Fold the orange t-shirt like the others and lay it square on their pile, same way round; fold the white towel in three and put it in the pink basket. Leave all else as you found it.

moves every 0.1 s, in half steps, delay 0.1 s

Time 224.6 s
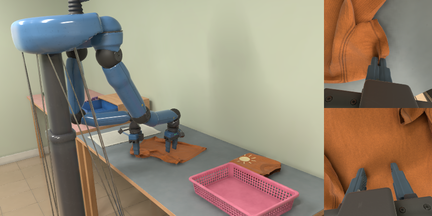C515 R501690709488598512569500573049e466610638 L450686692499600500469500405003e371622691

L465494495500522500500
L465496495500522500500
L464498497500522500500
L465500500499522502500
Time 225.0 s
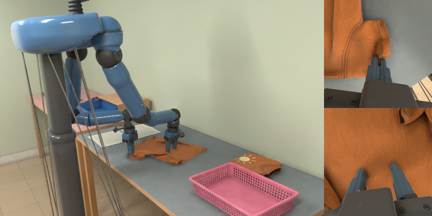C515 R501690709488598512569500573049e466610638 L441684691500600500451500413003e360620691

L467502501499522502500
L468504502500520500500
L471504501500518500500
L477504503500514500500
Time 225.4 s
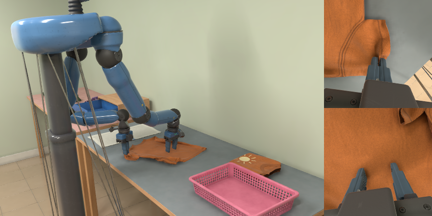C515 R501690709487598512569500573049e466610638 L434684691499600500439500421003e355619691

L485504502500510500500
hold
hold
hold
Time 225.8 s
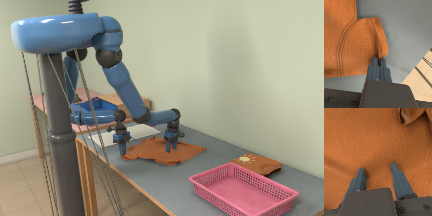C515 R501690709488598512569500573049e466610638 L431685691500600500433500426003e352617691

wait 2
R498498499498500499500
R499488497
R500480496498498499500
R500474493
